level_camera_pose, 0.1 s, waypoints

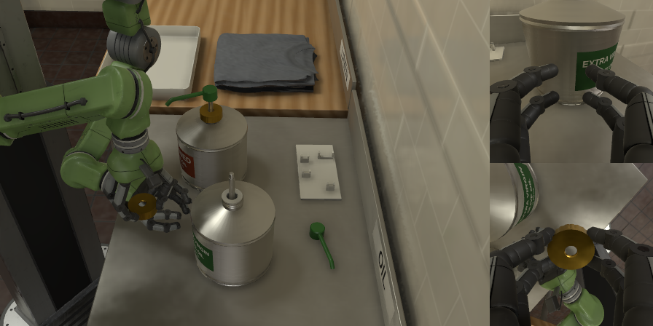R -192 731 666, -1 100 -2, -82 -2 -58, 34, tips 19 -25 145, 18 25 145, -18 25 145, -18 -26 145. L -139 853 754, 91 17 -38, -38 0 -92, 30, tips 19 23 147, 18 -23 147, -18 -23 146, -18 23 146. Base. Camera 938, 0 68 73, 100 0 0
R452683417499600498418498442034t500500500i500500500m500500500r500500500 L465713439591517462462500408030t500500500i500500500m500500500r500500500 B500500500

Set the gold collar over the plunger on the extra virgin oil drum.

R460672421499600498445498416019t499524490i500464482m500464483r500537482 L465713438591518463463500407030 B500501500
